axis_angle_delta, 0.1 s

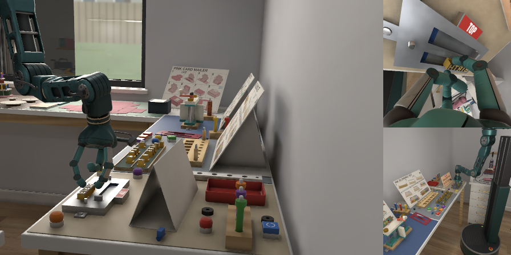R 298 -311 34, -14 -38 -91, -36 -84 41, 33, tips 0 29 107, 18 11 153, -20 12 153. Base. Camera 282 -1251 372, 27 94 -20, 96 -27 4

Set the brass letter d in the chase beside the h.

position: 0.2 0.4 1.5; gripper: 3.3; thumb: 0.0 0.0 -0.1; index: 0.1 0.0 0.1; middle: 0.0 0.0 0.1
